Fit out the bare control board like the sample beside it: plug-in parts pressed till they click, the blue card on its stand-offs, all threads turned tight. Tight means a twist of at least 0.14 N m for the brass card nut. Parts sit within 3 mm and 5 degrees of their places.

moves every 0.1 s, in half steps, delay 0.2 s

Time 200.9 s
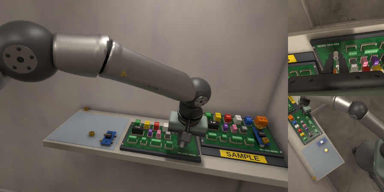C522 R538590370506594534402499521012e451510323

hold
hold
R500500500500500500510
R500500500500500500508
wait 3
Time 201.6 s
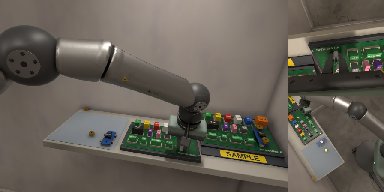C522 R538593370506594533402499521012e452512323

hold
R500488500
R500468500
R497446500
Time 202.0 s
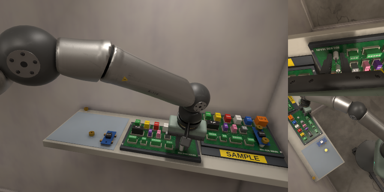C522 R538593370506594533402499521020e452512323

R493434501501500499500
R469442508504498499500
R432462516510498499500
R406478521514498497500
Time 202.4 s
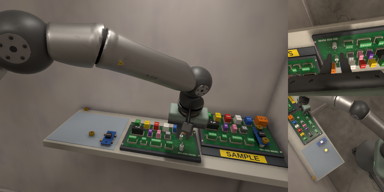C522 R536581371507594534402500521020e449507323

R395490524516496499500e443414464
R391498525516496499508e447428462
R389500524516496499500
R389498524516496499500
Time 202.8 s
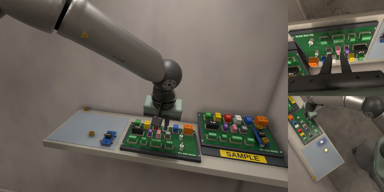C522 R516577376508589544402499519023e438488317

R391500525517496497500
R391500525517496497500
R389500524516496499500
R406512521513496499500
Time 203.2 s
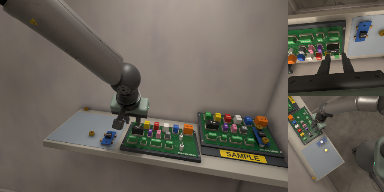C522 R491576381509583555401500516028e426475310

R432532516510496499500
R459544509506498500500
R482542504503500500500
R494528503
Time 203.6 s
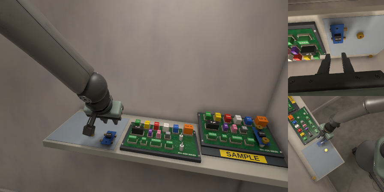C522 R474579385509578562401500514028e422471303

R500512500
hold
hold
hold
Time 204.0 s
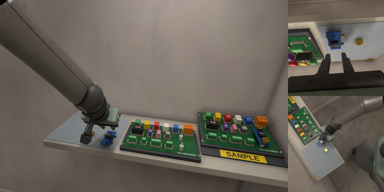C522 R471586386509577563401500514028e427475300

R501516499
R501530499
R500534500
R500530500
R500518500
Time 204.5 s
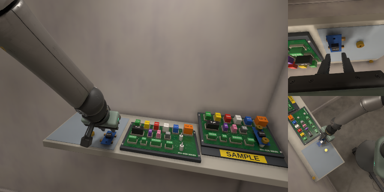C522 R471588385509577563401500514028e430477299

hold
hold
R500500500500498500486
hold
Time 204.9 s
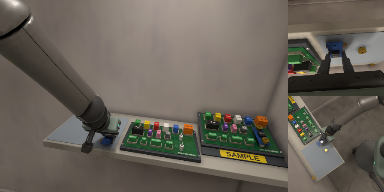C522 R471593385509577563401500514028e433481298

hold
hold
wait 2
R500480500
R504458499e467472507
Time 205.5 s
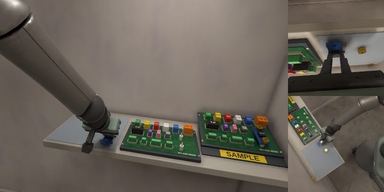C522 R471593385508577563401500513019e433481298

R518448496
R540450495500502500500
R569468494
R592488492
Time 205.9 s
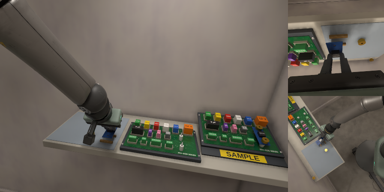C522 R474584385508577563401500513019e428476300

R602500490501502501500
R602500490
R603500489
R603502489501502499500
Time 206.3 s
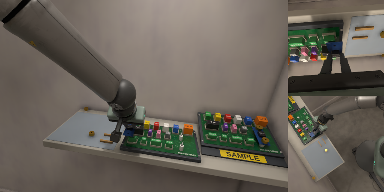C522 R494582383508577563401499514019e431479304

R601502489501504499500
R601500489
R602500490
R599500490
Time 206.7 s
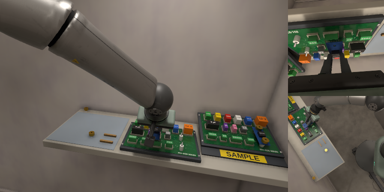C522 R517582380509577563401499516019e441489307

R581502491501502499500
R558504494
R531502498
R510500502499502499500
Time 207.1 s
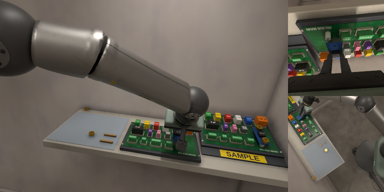C522 R537582378509577564401499516019e451505311

hold
R500498500
hold
hold
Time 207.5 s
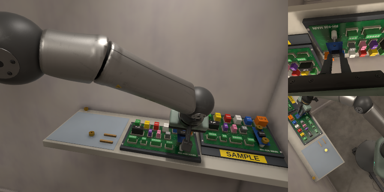C522 R539582378511577563401500517019e452508313

R500506500
R499514499
R499514499
R500510500
R500506500
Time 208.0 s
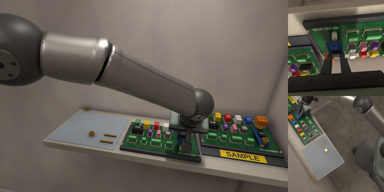C522 R539584378511577563401500517019e453509313

hold
R500500500
hold
R500502500
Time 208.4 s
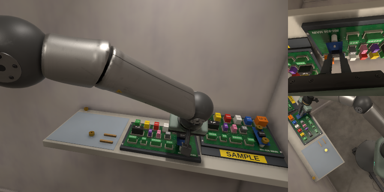C522 R539585378511577563401500517019e453509312

R500510500
R500518500
R501514501
hold
R500508500
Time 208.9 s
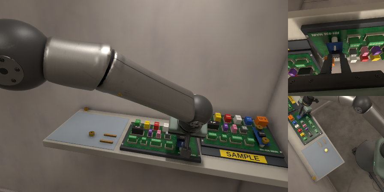C522 R539587378511577563401500517019e453510313

hold
R500508500500500500510
R500508500500500500507
hold
R500500500
R500496500
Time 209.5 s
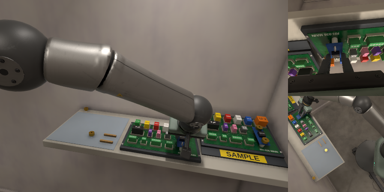C522 R539588378511577563401500517026e453511313

R497478500
R487458501500498500500
R453460506493492498500
R419474511489488497500e458424496
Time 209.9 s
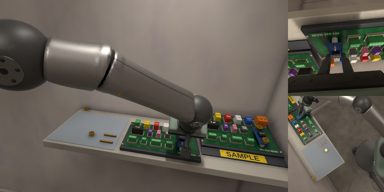C522 R539586378511577563401500517026e453510312

R397486514486484497500e451422498
R389496512484482498505e449428505
R388502517484480498500
R389502515486480500500
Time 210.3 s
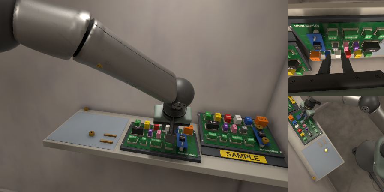C522 R523580380507581558400503509026e444495312

R388500514486480500500
R387500515486480500500
R389500515486482500500
R391500514487480501500
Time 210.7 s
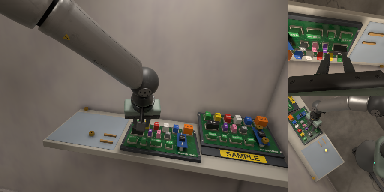C522 R498580384500587550400504493031e432481315

R389500515487480501500
R389502515487480501500
R394510514489480503500
R408518511491482503500
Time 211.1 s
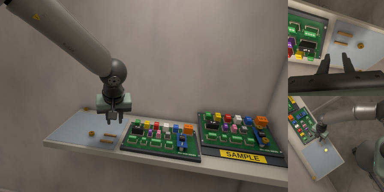C522 R476580386495591541402503480031e420472318

R443526508494490503500
R476528504496496501500
R493520501
hold
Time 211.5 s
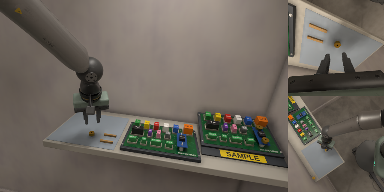C522 R454584389488594533406500466031e414469322

hold
hold
R501512499
R501526499
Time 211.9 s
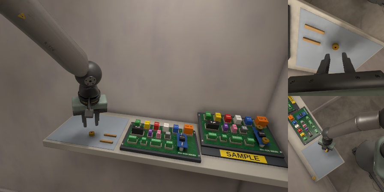C522 R453587390488594532406500466031e415470323

R500534500
R500534500
R500530500e524516499
R500522500e518512496
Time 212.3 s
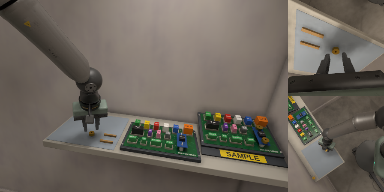C522 R453591389488594532406500466031e417472324

Re508506500
R499502501
R500500500500500500469
hold
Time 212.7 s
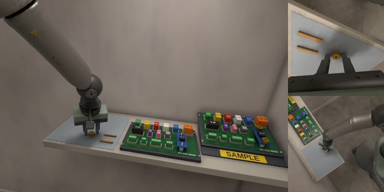C522 R453596389488594532406500466031e421474324

hold
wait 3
R500478500
R503454500
R514440497500502500500
